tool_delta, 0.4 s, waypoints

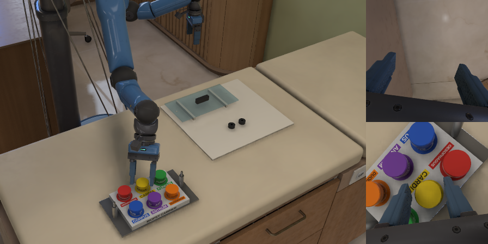R -89 1079 1014, -5 86 -51, -100 0 9, 52. L 91 1109 2012, 0 100 0, -30 0 95, 94. Base. Camera 1925, 2 63 77, 100 -4 0

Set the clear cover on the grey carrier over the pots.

R509500482500500500501 L500500500 B500500500
